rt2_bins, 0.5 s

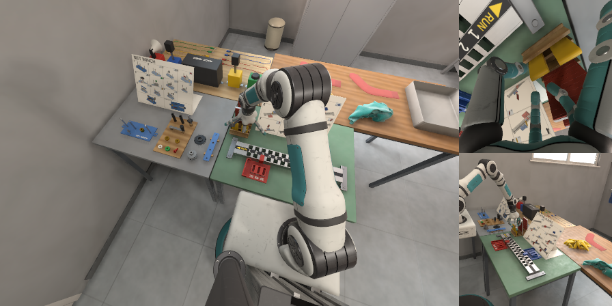R 613 285 124, 20 -1 -98, 98 -1 20, 46, tips 0 -35 146, 113 -37 129, 17 24 146, -17 24 146, -113 -37 129. Base. Camera 4 208 925, 44 13 -89, 29 -96 0

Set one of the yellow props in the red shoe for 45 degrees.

0 130 134 125 128 127 127 199 128 135 126 127 128 129 126 126 127 129 127 127 127 127 128 128 128 128
